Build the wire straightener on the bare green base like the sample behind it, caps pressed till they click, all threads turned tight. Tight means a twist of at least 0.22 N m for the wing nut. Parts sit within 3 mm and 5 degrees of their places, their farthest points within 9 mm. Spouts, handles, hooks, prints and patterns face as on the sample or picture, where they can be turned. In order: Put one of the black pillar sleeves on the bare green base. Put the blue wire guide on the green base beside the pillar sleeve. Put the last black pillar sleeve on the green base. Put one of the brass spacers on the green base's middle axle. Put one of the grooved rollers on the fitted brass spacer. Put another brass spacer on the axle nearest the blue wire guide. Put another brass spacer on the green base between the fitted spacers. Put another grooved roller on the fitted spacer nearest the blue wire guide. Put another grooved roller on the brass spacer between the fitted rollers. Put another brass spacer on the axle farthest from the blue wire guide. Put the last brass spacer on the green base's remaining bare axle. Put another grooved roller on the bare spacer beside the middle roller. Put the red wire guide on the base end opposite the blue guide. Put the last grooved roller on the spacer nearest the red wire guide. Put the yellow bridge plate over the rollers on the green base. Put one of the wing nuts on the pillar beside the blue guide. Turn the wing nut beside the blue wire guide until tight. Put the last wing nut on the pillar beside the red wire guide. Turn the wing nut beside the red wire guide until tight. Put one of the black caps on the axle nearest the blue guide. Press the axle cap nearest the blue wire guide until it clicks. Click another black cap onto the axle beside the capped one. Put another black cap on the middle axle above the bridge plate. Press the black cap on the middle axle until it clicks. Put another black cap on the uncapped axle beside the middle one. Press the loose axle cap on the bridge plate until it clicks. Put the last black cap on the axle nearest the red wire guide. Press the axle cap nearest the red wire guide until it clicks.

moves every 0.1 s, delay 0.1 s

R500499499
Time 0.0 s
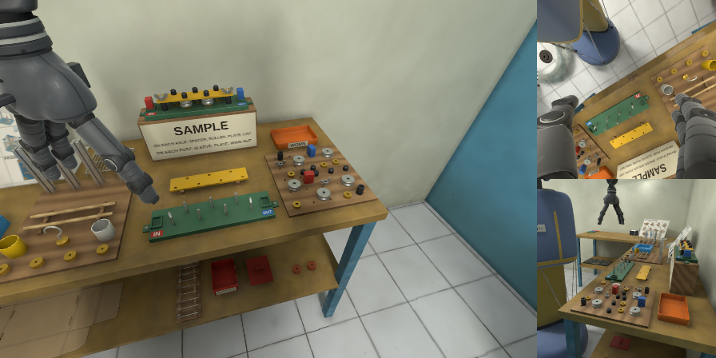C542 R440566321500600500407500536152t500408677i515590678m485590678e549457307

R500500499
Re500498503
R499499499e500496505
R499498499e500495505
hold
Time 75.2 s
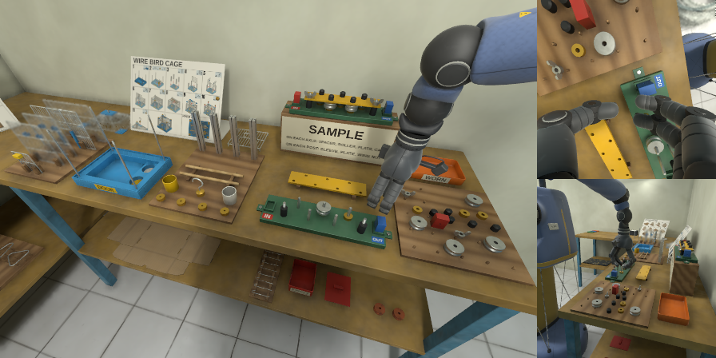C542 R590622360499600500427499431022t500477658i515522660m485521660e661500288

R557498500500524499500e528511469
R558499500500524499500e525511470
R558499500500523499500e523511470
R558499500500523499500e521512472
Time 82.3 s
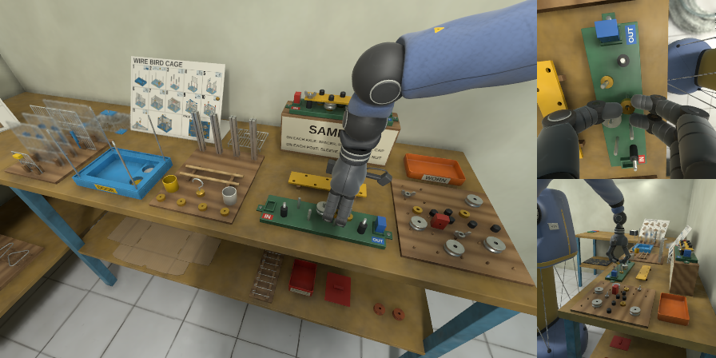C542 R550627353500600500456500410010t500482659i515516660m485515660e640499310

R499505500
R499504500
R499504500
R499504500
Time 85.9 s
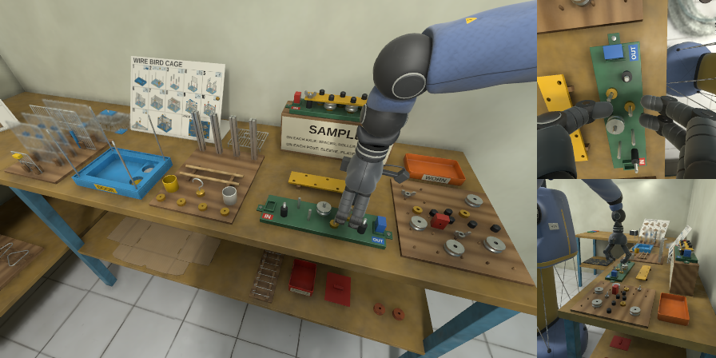C542 R563623351500600500457500410040t500468659i515530660m485530660e651497299

R558499490e540507458
R557499490500499499500e537507458
R557499489500499499500e534508458
R557499489500498499500e532509457
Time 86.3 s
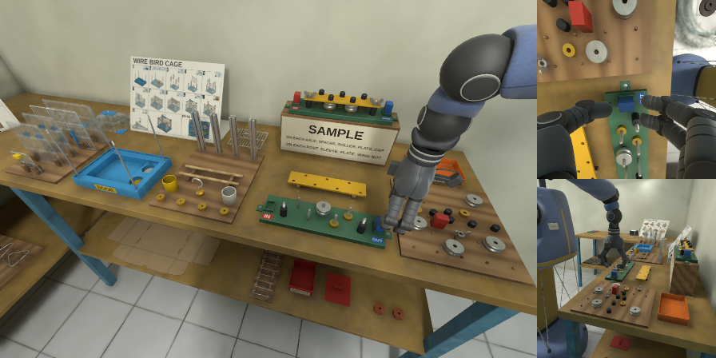C542 R588623346499600501459500409040t500468659i515530660m485530660e667500281

R557498489e530510456
R557499490500499499500e527511457
R557498490500499499500e524511458
R557498490500499499500e522512459
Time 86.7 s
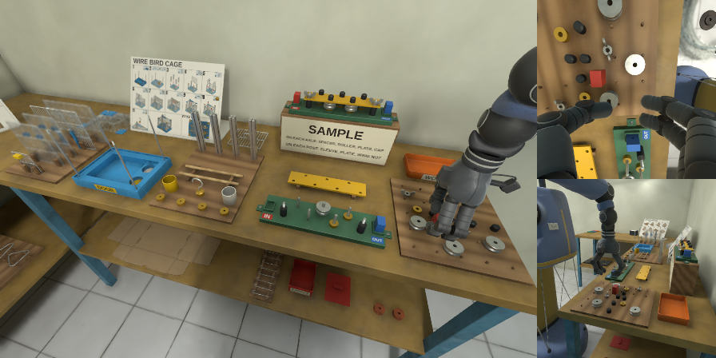C542 R613623342499600501461500408040t500468659i515530660m485530660e679504262

R557498490500498498500e520512461
R558499490e517512463
R555499490500499499500e515513465
R545506492500499499500e512514474
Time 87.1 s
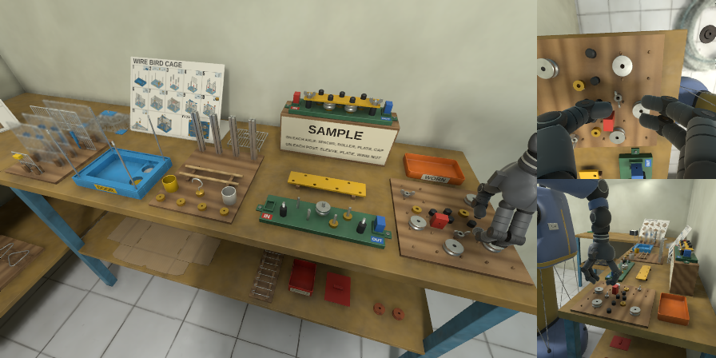C542 R638623338499600500463500407040t500468659i515530660m485530660e686509245

R533513494
R517517497
R505515499
R498509500
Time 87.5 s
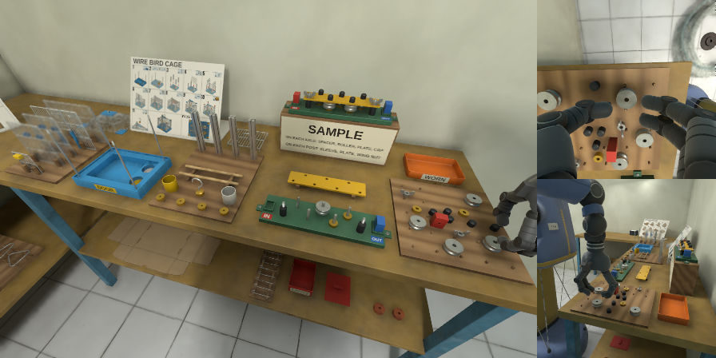C542 R647629336499600500464500407040t500468659i515530660m485530660e689514241

hold
hold
hold
R499504500
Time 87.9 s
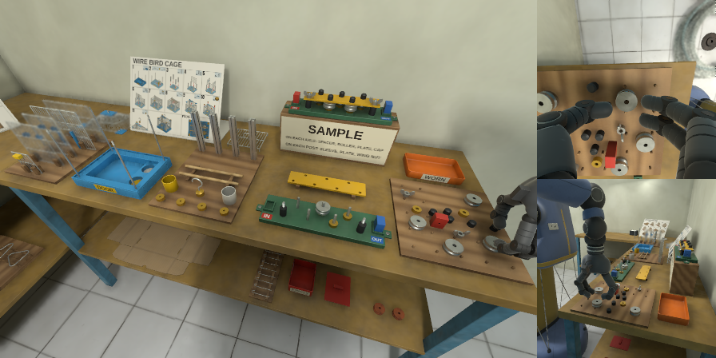C542 R647631336500600500464500407040t500468659i515530660m485530660e689514241

R499510500
R498513499
R498512499
hold
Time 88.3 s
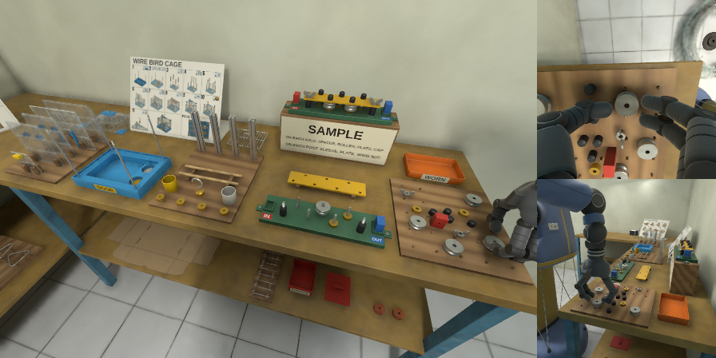C542 R647636336500600500464500407040t500468659i515530660m485530660e690517243

hold
R499498499
hold
Rt500505500i500495500m500496500
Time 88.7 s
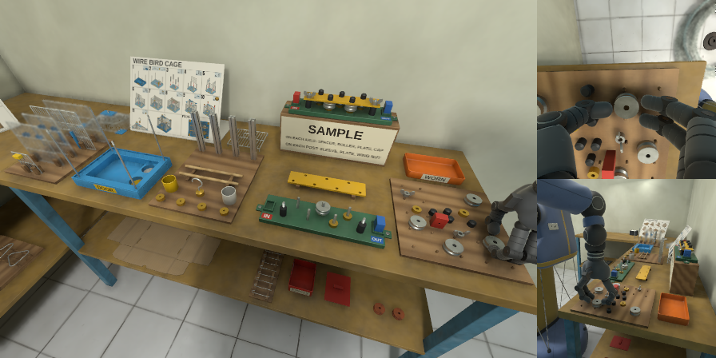C542 R647636336500600500464500407040t500468659i515530660m485530660e690517243

Rt500506500m500495500
Ri500495500m500495500
Rt500499500i500494500m500495500
Rt500497500i500495500m500495500
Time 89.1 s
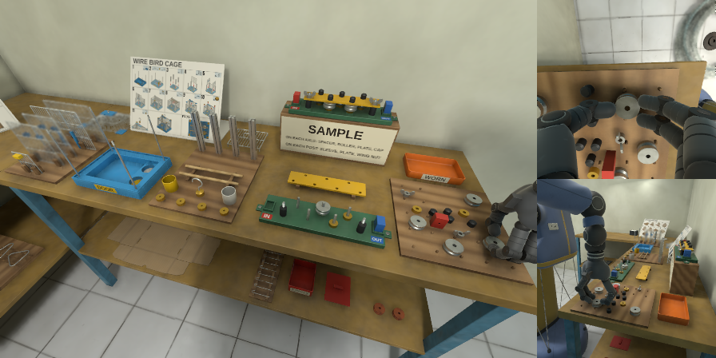C542 R647636336500600500464500407030t500473659i515525661m485525660e690517243

Ri500500499m500495500
Rm500495500
Rt500503499i500498499m500499499
Rt500507498i500494499m500497498
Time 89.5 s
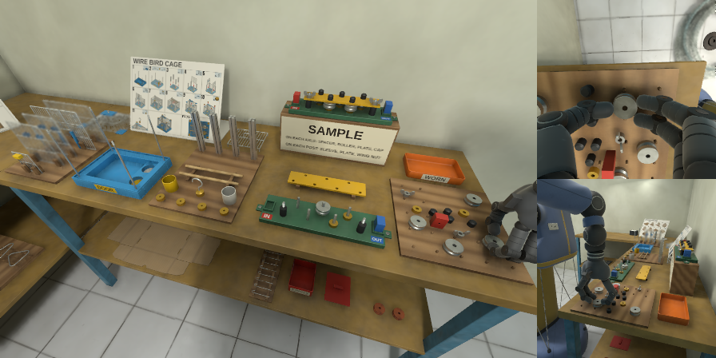C542 R647636336500600500464500407030t500470659i515523660m485522661e690517242

Rt500511496i500491498m500494497
R498497500i500492497m500493496e499498501
R498488500t500511496i500491497m500492497e498494499
R497476500m500492496e498491496
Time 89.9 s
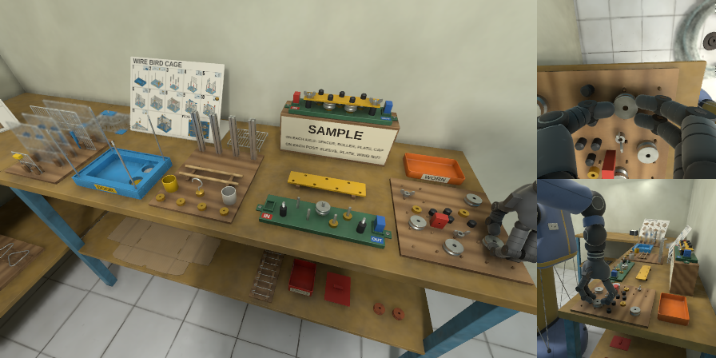C542 R647633336500600500464500407029t500471660i515522661m485523661e689515242

R492463501t500512495i500490496m500491496e496486496
R484455503t500511495e492480501
R469457507t500512494m500490496e488478512
R455465511t500513493i500489494m500489495e485478523
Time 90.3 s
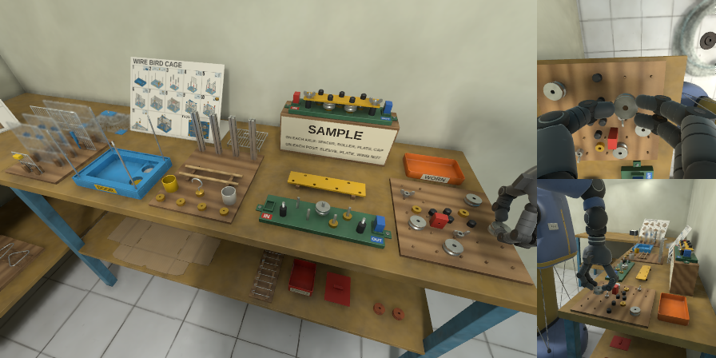C542 R637617339500600501464501407029t500471660i515522661m485523661e686507243

R445479514t500514493i500488494e482481534
R440490515e480485540
R439497515e479489543
R439498514e477492544
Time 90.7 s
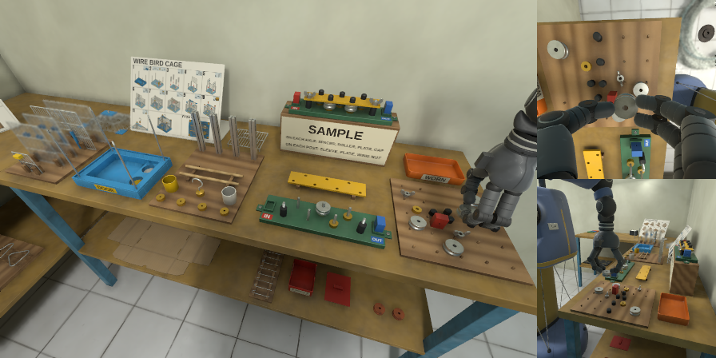C542 R616613344501600500464501407028t500471660i515522661m485523661e677499260

R438499514e475493544
R438499514500499501500e473494544
R438499515e471495544
R438499515500500501500e469496544
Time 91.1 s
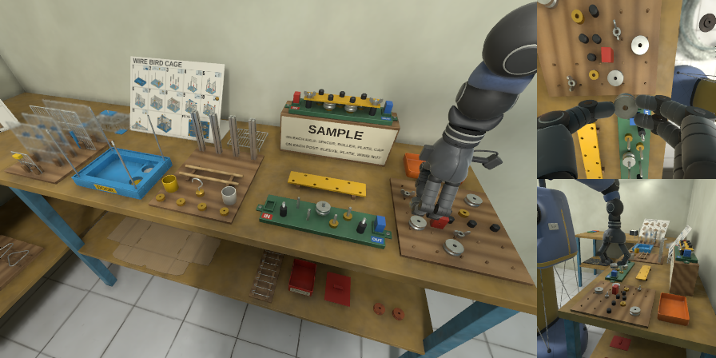C542 R591613351501600500465500406028t500471660i515522661m485523661e664494279

R439500515e467497543
R441502515e466500542
R448507513e470504538
R458513509e476508532
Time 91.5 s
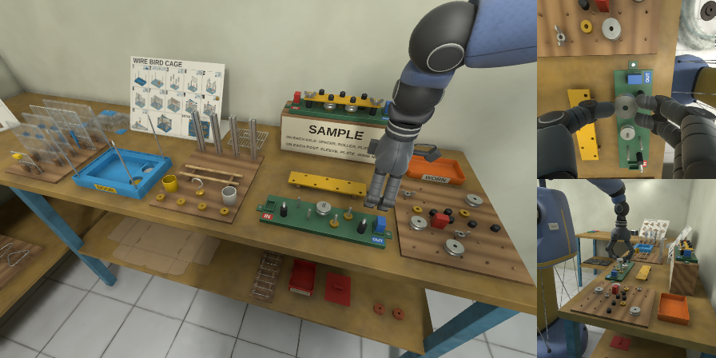C542 R567615357501600500464500407028t500471660i515522661m485523661e649493297

R475516505
R491516501
R499511499
R500505499
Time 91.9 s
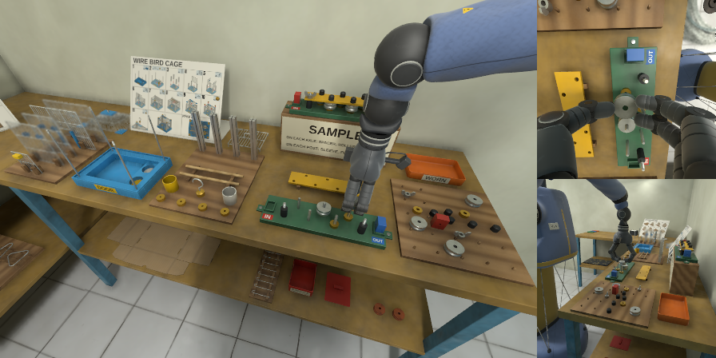C542 R561622358500600500464500407028t500471660i515522661m485522661e646497304

hold
hold
hold
hold
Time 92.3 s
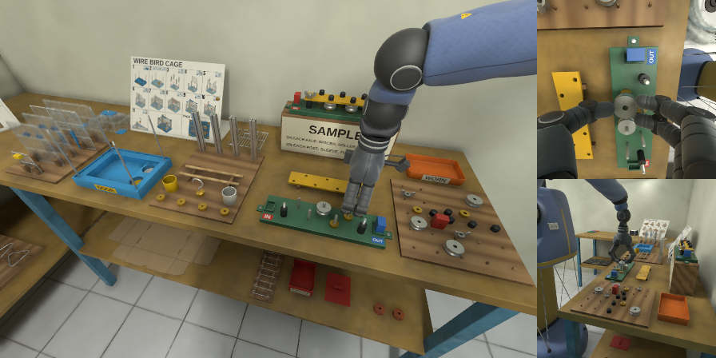C542 R561622358500600500464500407028t500471660i515522661m485523661e646497304

hold
R499500499
R499502499
R499503499
R499504499
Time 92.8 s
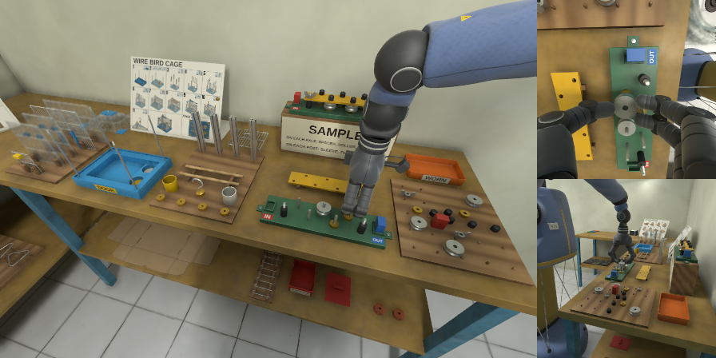C542 R561624358500600500464500407028t500471660i515522661m485522661e646498304

R499504499
R499504499
R499504500
R499504500
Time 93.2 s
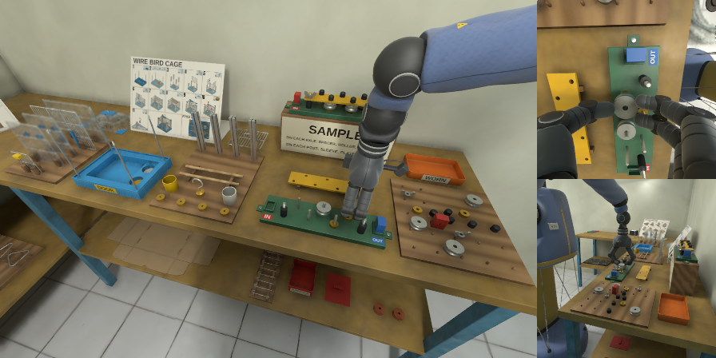C542 R561626358500600500464500407028t500471660i515522661m485522661e646500305

R499504499
R498504499
R498504499
R499504500
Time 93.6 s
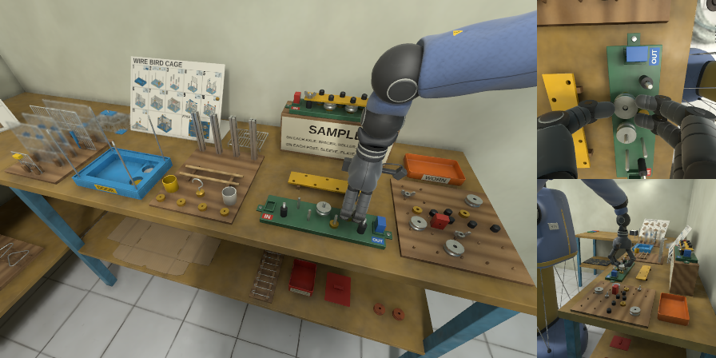C542 R561628358500600500464500407028t500471660i515522661m485522661e646501306

R499505499
R499505499
R499504499t500514492m500490496
R499504500e500503501
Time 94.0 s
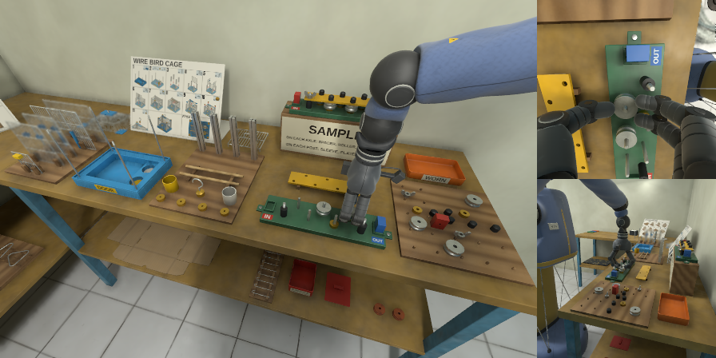C542 R561631358500600500464500407028t500471660i515522661m485522661e646503307

R498504500e500503501
R498503499e501504501
R499502499e502504501
Re502504501
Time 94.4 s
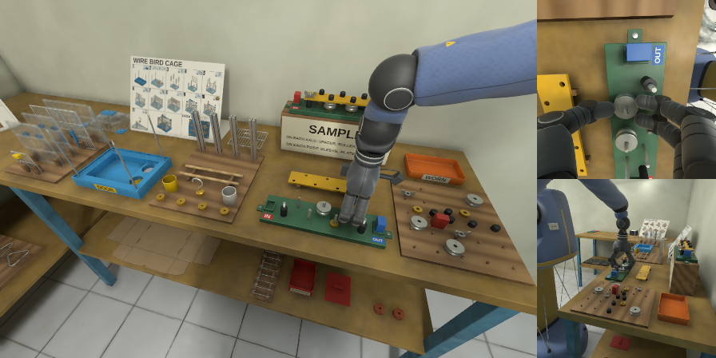C542 R561632358500600501464501407029t500471659i515522661m485523661e646503308

hold
R499499500
hold
R499499499
hold
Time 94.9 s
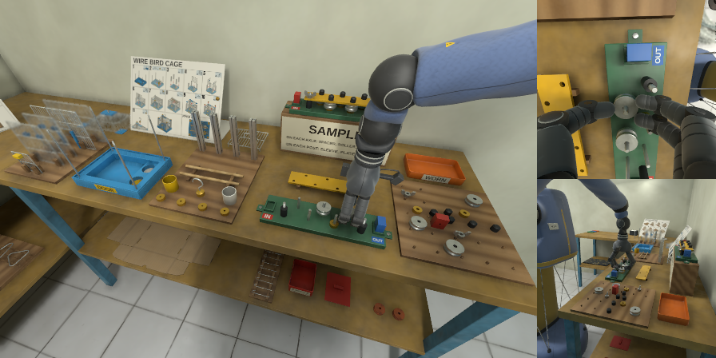C542 R561632358500600500464500407029t500471659i515522661m485523661e646503307

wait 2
Rt500513493m500490496
Rt500507497i500494497m500495498
R499498499t500499500i500500501m500501500
Rt500498500i500502500m500502500
R499496500t500497500i500503500m500503500
R499488500t500495500i500508500m500507500
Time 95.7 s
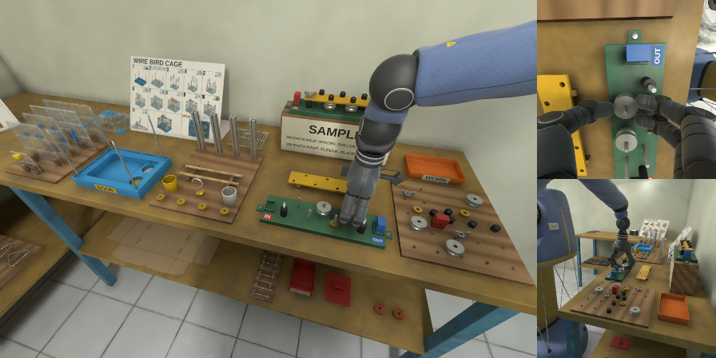C542 R561632358500600500464500407032t500470659i515523661m485524661e646503307

R502480499t500497499i500508499m500507499
R512475498t500499499m500505499
R525474497i500502499
R539481495t500501500e526493468
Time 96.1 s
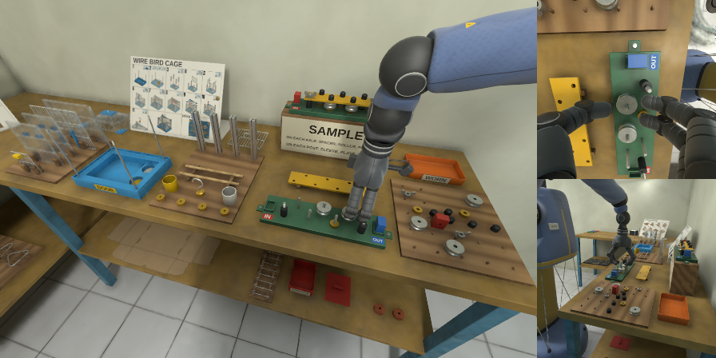C542 R569621357500600501464501407041t500467658i515531660m485531660e651498300

R549491494e530499465
R554497494e532504464
R555499494e531507465
R553501494e529508466
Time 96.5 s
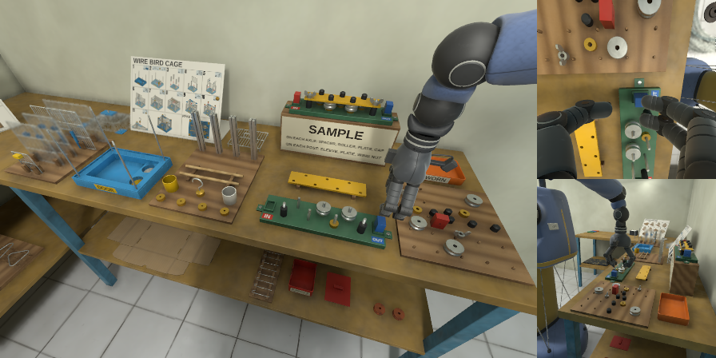C542 R592621355499600500464500407040t500468659i515531660m485531660e664499284

R550504494e525510469
R539513495e519514480
R525521496e513516491
R511522499
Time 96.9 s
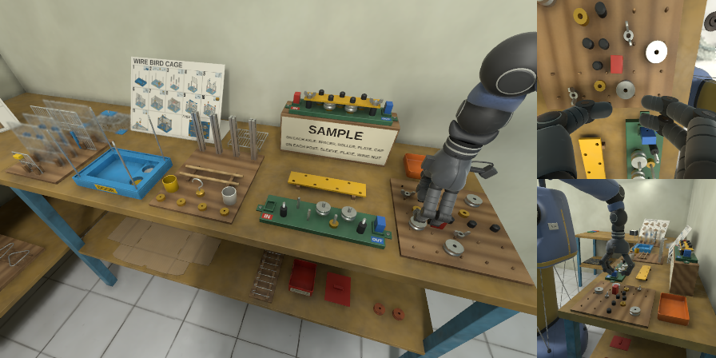C542 R607627353499600500464500407040t500468659i515531660m485531660e672504275

R503516499
R498508499
hold
hold
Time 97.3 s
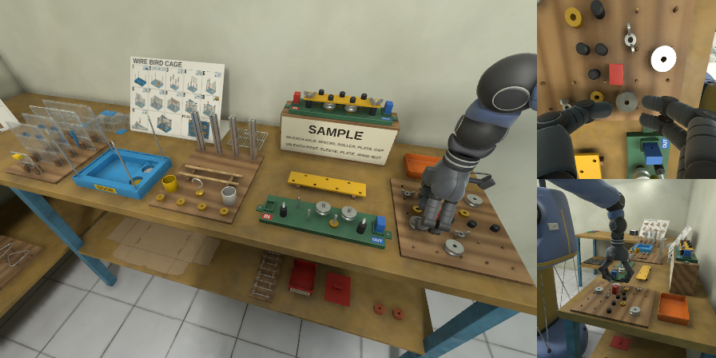C542 R607631353500600500464500407040t500468659i515531660m485531660e673506276

R499498500
hold
hold
R498504499
R498509499
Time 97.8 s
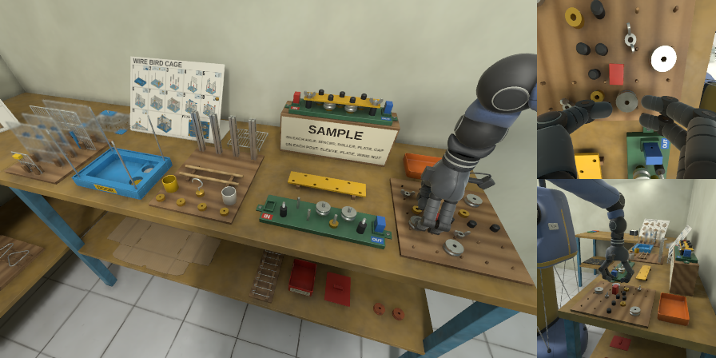C542 R607631353500600500464500407040t500468659i515531660m485531660e673507276

R499512500
R499511500500500500500
hold
R498501499
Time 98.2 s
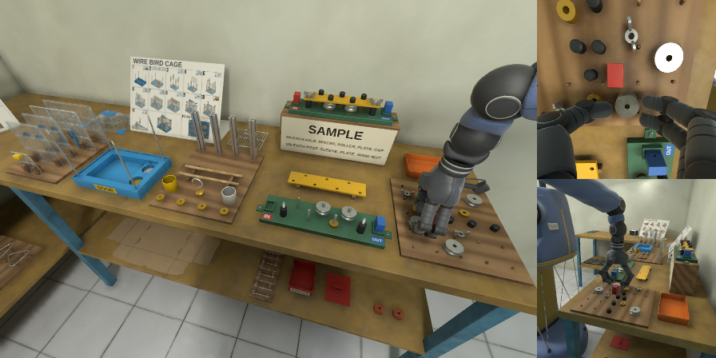C542 R607637353500600500464500407040t500468659i515531660m485531660e673510278

hold
hold
Rt500505500i500496500m500496500
Ri500495500m500495500
Rt500505500i500495500m500495500
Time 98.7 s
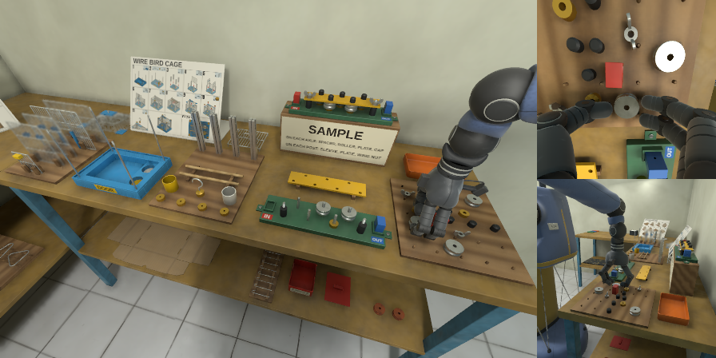C542 R607637353500600500464500407036t500470659i515529660m485529660e673510278

Rt500503500i500495500m500495500
Rt500497500i500495500m500495500
Ri500500501m500495500
Rt500501499i500499499m500499499
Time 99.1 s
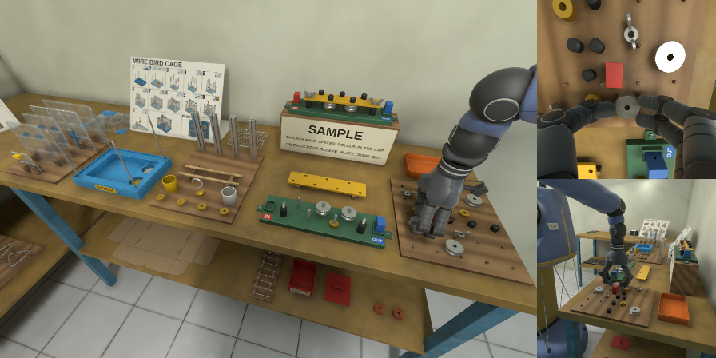C542 R607636353500600500464500407030t500471659i515524660m485523660e673510278

Rt500507497i500496497m500496497
Rt500514495i500490496m500492496
Rt500510496i500492497m500492496
R499497499m500492497
R499489500t500509496i500492497
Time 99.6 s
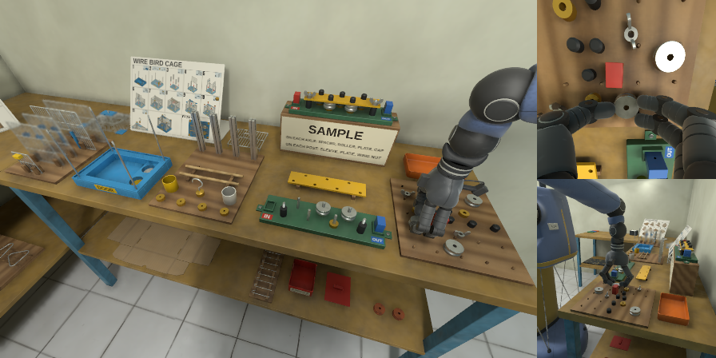C542 R607636353500600500464500407029t500472659i515524660m485523660e673510278

R498478500e498488494
R493465500t500510496e495481493
R486458499500499500500t500511495m500491496e493478494
R472458499500498500500t500512494i500491496
